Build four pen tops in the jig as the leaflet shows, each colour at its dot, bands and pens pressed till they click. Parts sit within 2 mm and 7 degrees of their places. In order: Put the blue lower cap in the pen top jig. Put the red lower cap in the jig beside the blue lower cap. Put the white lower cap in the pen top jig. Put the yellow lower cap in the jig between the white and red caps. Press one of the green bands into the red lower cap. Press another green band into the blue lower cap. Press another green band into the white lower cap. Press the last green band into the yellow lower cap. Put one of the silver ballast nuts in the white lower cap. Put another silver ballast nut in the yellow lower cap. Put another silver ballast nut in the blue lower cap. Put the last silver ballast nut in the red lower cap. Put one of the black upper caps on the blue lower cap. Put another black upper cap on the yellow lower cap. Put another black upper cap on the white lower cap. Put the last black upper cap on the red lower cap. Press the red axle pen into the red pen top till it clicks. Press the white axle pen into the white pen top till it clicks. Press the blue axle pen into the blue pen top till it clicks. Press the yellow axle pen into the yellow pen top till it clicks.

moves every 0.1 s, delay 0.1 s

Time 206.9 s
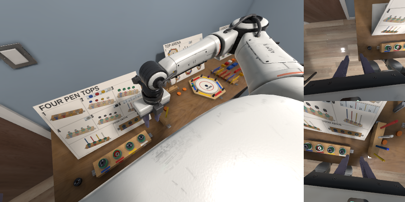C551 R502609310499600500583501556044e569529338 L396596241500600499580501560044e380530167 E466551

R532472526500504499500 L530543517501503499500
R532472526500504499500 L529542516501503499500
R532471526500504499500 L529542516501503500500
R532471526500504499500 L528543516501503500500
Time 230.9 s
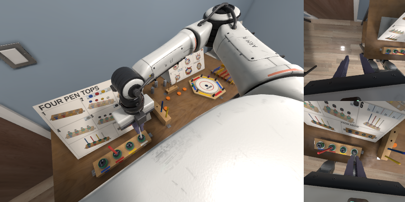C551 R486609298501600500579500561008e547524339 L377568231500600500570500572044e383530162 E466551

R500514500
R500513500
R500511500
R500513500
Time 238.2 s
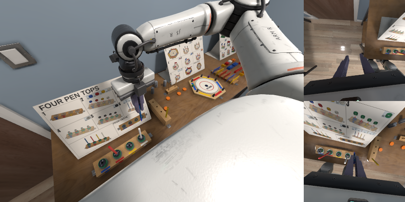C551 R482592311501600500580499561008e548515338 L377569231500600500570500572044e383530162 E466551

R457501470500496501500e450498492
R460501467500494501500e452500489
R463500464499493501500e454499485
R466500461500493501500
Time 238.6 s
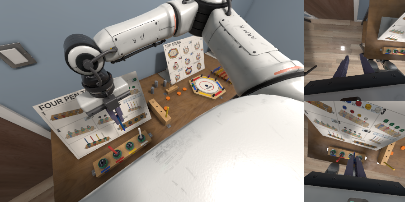C551 R464593297501600500575499566008e526515332 L377569231500600500570500572044e383530162 E466551

R469500459500493501500
R472502457500494501500
R475505458499495501500
R481509466
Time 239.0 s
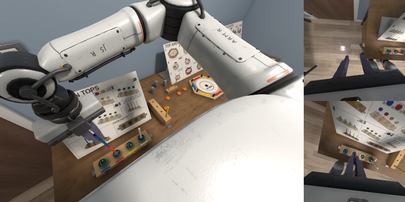C551 R452593282501600501569499572008e511515325 L377568231500600500570500572044e383530162 E466551

R488512477
R494512489
R498510497
R500507500500499500500
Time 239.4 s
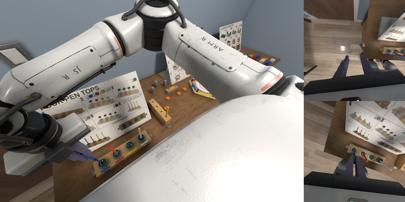C551 R446598271500600500568500574008e502518319 L377568231500600500570500572044e383530162 E466551

R500504500
hold
hold
hold
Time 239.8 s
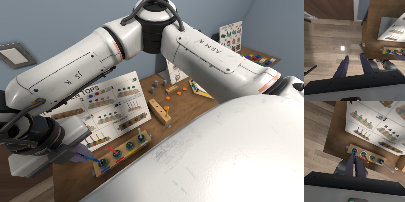C551 R446600271500600500567500574008e502519319 L377568231500600500570500572044e383530162 E466551

R500504500
R500509500
R500512500
R500513500
R500516500
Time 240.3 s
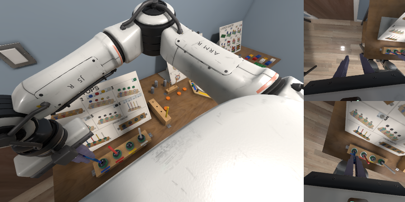C551 R446603271500600500567500574008e501520319 L377568231500600500570500572044e383530162 E466551

R500518500
R500518500e497506499
R500516500
R500514500
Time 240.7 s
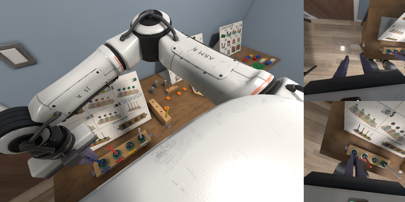C551 R446611270500600500567500574008e500524318 L377569231500600500570500572044e383530162 E466551

R500513499
R500511500
R500513500
hold
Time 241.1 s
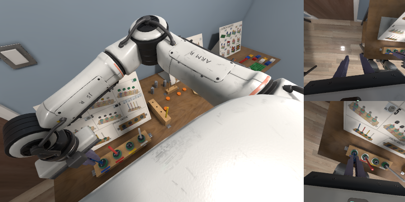C551 R445614271500600501567499574008e499526318 L377569231500600500570500572044e382530162 E466551

hold
R500508500
R500504500
R500501500
R500500500500500501520
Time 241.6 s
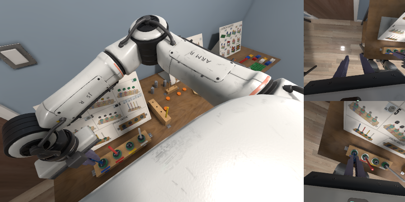C551 R445614271500600500567499574008e499526318 L377569231500600500570500572044e383530162 E466551

hold
hold
hold
hold
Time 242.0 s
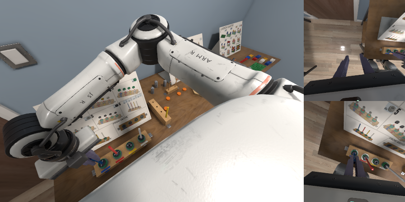C551 R446614270500600501567500574016e499525318 L377569231500600500570500572044e383530162 E466551

hold
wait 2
R500492500
R500483500
R502475502
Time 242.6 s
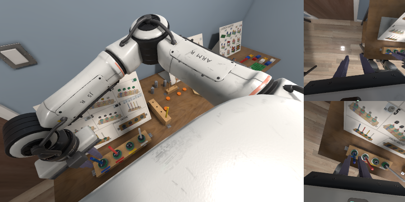C551 R446613270500600500567500574028e500525318 L377569231500600500570500572044e383530162 E466551

R506470504
R516472512499501499500
R526479520499503499500
R535487527500504500500
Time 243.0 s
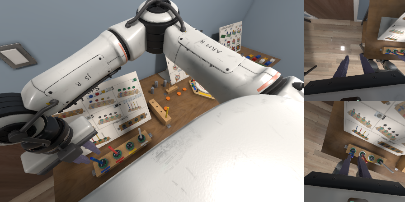C551 R449601273500600500567500574028e505519322 L377569231500600500570500572044e383530162 E466551

R539493530500504500500e543490523
R541497531500505499500
R541498531500505499500
R541499531500505499500
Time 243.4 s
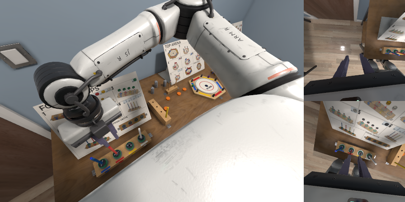C551 R468597287499600500573501568028e529515334 L377569231500600500570500572044e383530162 E466551

R541500531500505499500
R541500531500504499500
R541500531500503499500e555502504
R541500531501503499500
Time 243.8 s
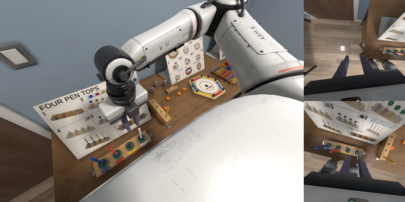C551 R483597299499600499577501564028e547516338 L377569231500600500570500572044e383530162 E466551

R541500531501503499500
R541500531500503499500
R542501531500503499500
R541502530501503499500
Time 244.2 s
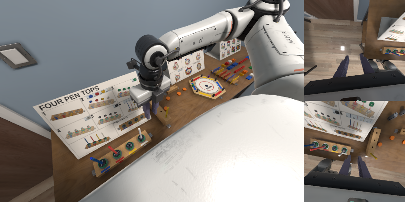C551 R501596313499600499580501560028e573520336 L377569231500600500570500572044e383530162 E466551

R538503528501502499500
R530505523e533509484
R522508517500501499500e522506488
R512509510
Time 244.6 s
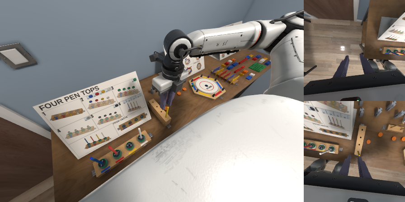C551 R517598324499600500581501558028e593526328 L377569231500600500570500572044e383530162 E466551

R504508504
R500505501
R500503500
hold
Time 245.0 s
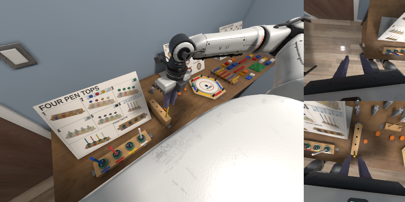C551 R521601327500600500582500558028e596527327 L377569231500600500570500572044e383530162 E466551

hold
hold
R500511500
R500522501
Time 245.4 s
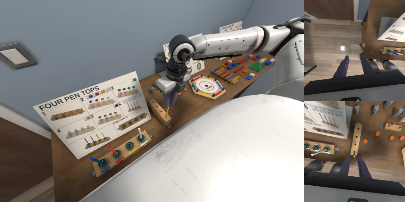C551 R521602327500600500582500558028e596527327 L377569231500600500570500572044e383530162 E466551

R500526501
R500525501
R500519500
R499512500
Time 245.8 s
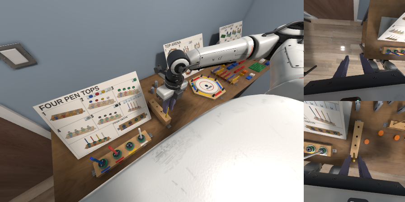C551 R521613327500600500582500558028e595530328 L377569231500600500570500572044e383530162 E466551

R500506500
hold
R500500500
hold
R500500500500500500472
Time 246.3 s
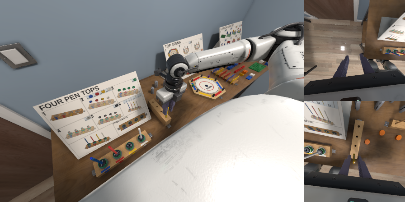C551 R521615327500600500582500558028e594531328 L377569231500600500570500572044e383530162 E466551

hold
hold
hold
hold
hold
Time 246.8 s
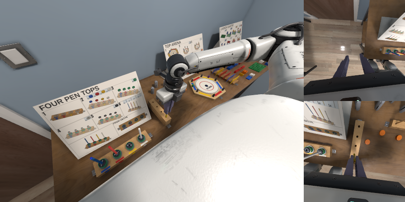C551 R521615327500600500582500558008e594531328 L377569231500600500570500572044e383530162 E466551

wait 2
R500492500
R500483500
R500470501
R500462500
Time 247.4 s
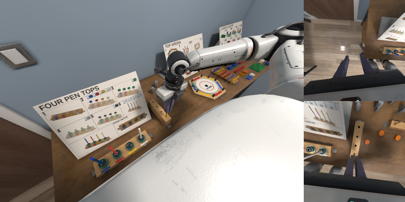C551 R521612327500600500582500557008e595531328 L377569231500600500570500572044e383530162 E466551

R498465498e498486499
R492473494500499499500
R479482487500496499500
R467489480500493500500
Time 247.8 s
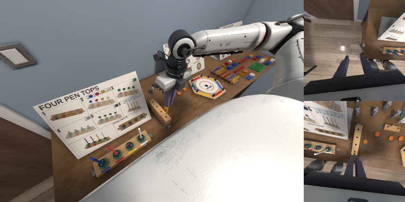C551 R519597326500600500582500558008e594525327 L377569231500600500570500572044e383530162 E466551

R459496476499492500500
R456499474499490500500e447485517
R453500475500490501500e444487513
R453499475500490501500e444489508
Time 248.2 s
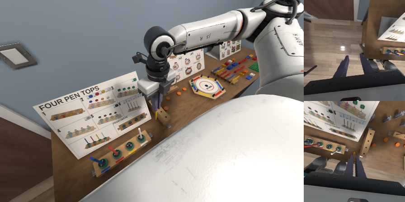C551 R503594316501600500574499568008e574519335 L377569231500600500570500572044e383530162 E466551

R455498472499490501500e445491503
R459497469499491501500
R465500464500492501500
R472504461500492501500
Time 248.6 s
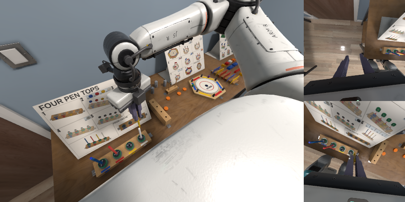C551 R483593304501600500563499578008e549514337 L377569231500600500570500572044e383530162 E466551

R480508467500494501500
R488512476499497501500
R494512487499499501500
R498510496
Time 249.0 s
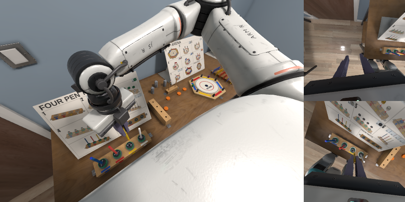C551 R474596290501600500556499583008e532515335 L377569231500600500570500572044e383530162 E466551

R500507499
hold
R500501500
Re500496499
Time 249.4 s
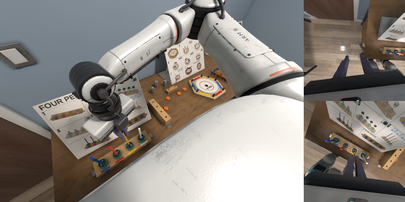C551 R473600289500600500556500583008e531517335 L377568231500600500570500572044e383530162 E466551

hold
hold
hold
R500505501
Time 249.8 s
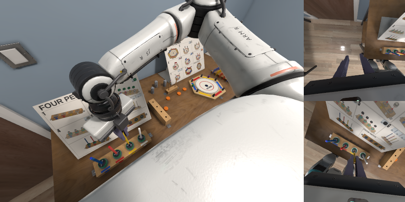C551 R473600289500600500556500583008e530516334 L377569231500600500570500572044e383530162 E466551

R500510501
R500512501
R500513500
R500515500
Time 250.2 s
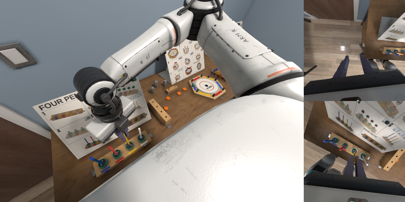C551 R473603289500600500556500583008e530517335 L377568231500600500570500572044e383530162 E466551

R500517500
R500517500
R500516500
R500515500
